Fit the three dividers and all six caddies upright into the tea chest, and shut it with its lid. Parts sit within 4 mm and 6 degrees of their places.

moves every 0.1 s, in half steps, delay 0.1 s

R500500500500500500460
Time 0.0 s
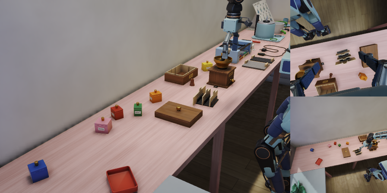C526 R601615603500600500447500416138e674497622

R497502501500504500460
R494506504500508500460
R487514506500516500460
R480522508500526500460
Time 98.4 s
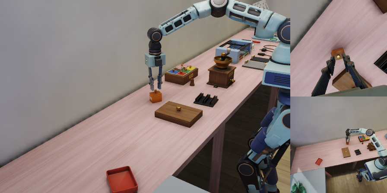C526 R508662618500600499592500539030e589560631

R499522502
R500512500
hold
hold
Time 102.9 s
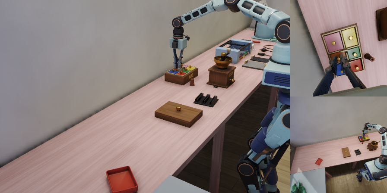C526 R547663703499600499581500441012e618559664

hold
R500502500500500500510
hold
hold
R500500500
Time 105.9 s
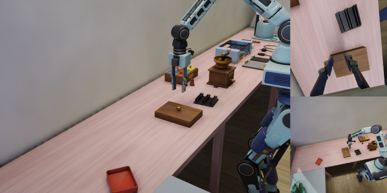C526 R537654589500600500582500442044e599529617

R492524408
R495528443
R497526473499500502500
R500520494
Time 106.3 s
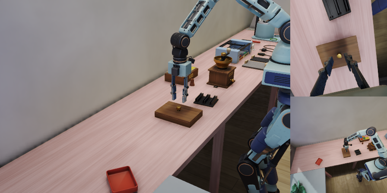C526 R536659573500600500582500443044e593533609

R500510500
hold
R500500500
hold
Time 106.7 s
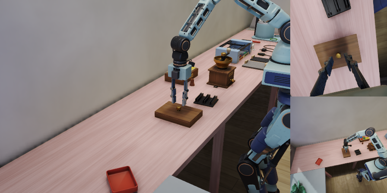C526 R536661572500600499582500443044e593534609

hold
R499516502
R499532504
R499538502
R500534500500500500460
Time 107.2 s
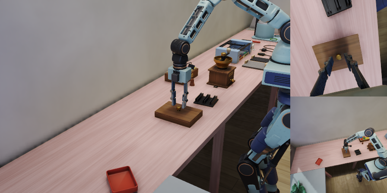C526 R536666573500600499582500443044e591537609

R500526500500500500460
R500514500500500500460
R498504499500500500463
Re499504508
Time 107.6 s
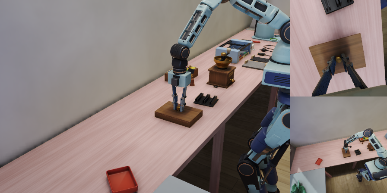C526 R536670573500600500582500443023e589539608

hold
hold
hold
hold
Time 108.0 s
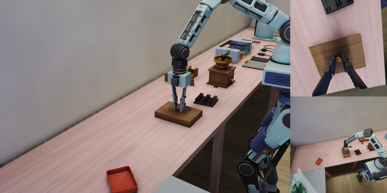C526 R536670573500600499582500443022e589540609

R501486504500502500500
R502470513500506500500
R504456542500516500500
R506450572500528500500
R507458587500534500500
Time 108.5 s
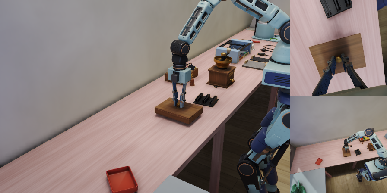C526 R536663579500600500577500436022e594533613

R507466594500538500500
R508474592500536500500
R506476596500538500500
R507478594500538500500
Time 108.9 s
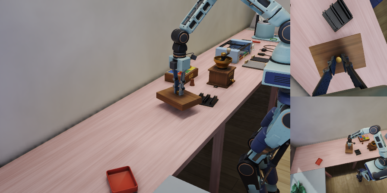C526 R538656599499600499556500417022e602528622

R508480592500536500500
R507480594502536501500
R507482594501536498500
R507482594501538498500e522502533
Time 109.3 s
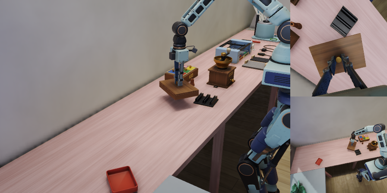C526 R539652619499600499531499405022e607526628

R506484596500538500500
R508484592502536501500
R507484594502536501500
R506484591500536500500
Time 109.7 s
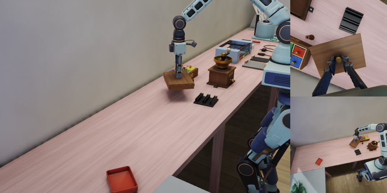C526 R541649640500600499503499400022e612526635

R507484594500538500500
R507486594502536501500
R508488592502536501500
R508492596503538499500
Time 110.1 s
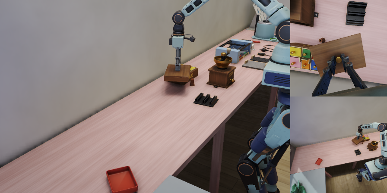C526 R542646660499600499476499403022e614529640

R507496594500536500500
R507500587502534501500
R511502578502532501500
R506502555502522501500
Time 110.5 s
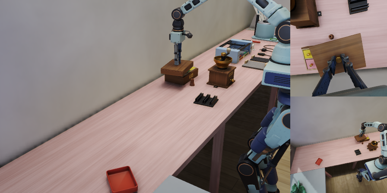C526 R544646680500600500450500413022e614535646

R504502536500514500500
R503500516
R501500509502502501500
hold
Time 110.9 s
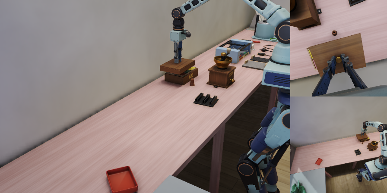C526 R545646687500600499442499418022e614537648

hold
hold
hold
R507500511498500499500
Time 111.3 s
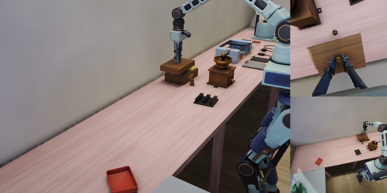C526 R545647688499600500442500418022e614537648

R515504522
R525510538498502499500
R528514546
R527518544e514518526
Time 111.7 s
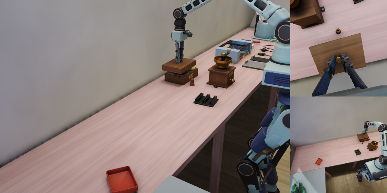C526 R550649695500600499442499419022e615540652

R521520535e511518523
R514520520e505514515
R506518508
R501514503
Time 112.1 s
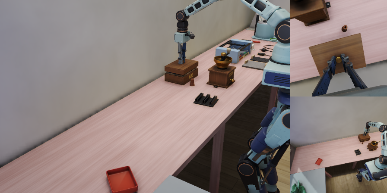C526 R553653700500600499442499419022e617543655

R500514500
R500514500
R500510500
R500506500
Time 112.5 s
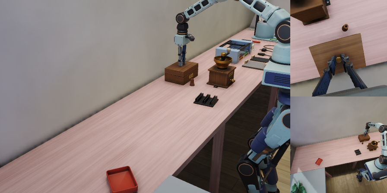C526 R553656700500600499442499419022e616545656

R500504500500500500500
R500506500
hold
hold
R500500500
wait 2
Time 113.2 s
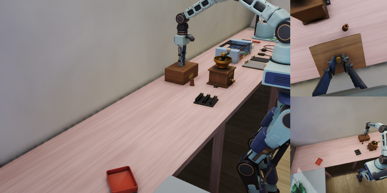C526 R553656700500600499442499419022e616545656

hold
R500498500
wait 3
R500500500500500500518
hold
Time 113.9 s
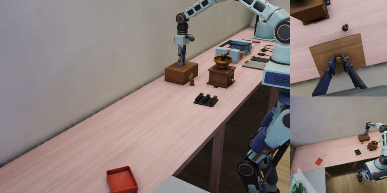C526 R553656700500600499442499419024e616545656

hold
hold
R500498500
R500488500
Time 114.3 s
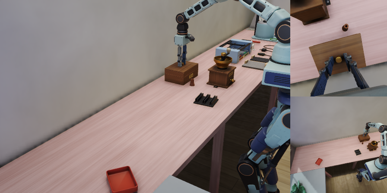C526 R553656700500600499442499419040e616545656

R501470498500500500530
R504440495
R512418489
R526418475
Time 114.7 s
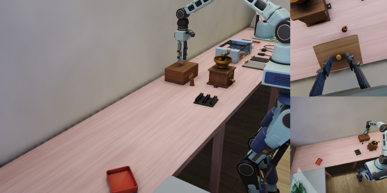C526 R554644699500600499442499419066e619537653

R537434467
R535458468
R524482479
R510496489
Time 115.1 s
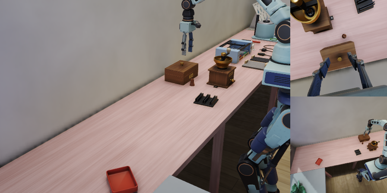C526 R561634693500600500442500419070e626526648

hold
hold
hold
hold
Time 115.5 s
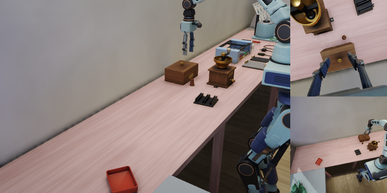C526 R561634693500600499442499419070e626526648

hold
hold
hold
hold
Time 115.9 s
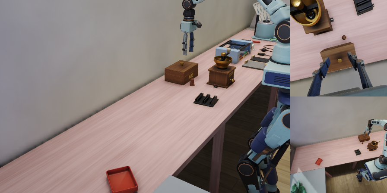C526 R561634693500600499442499419070e626526648

hold
hold
hold
hold
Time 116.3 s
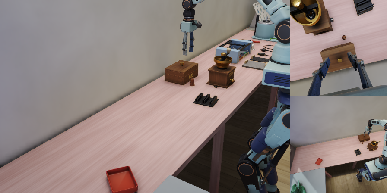C526 R561634693500600499442499419070e626526648

done
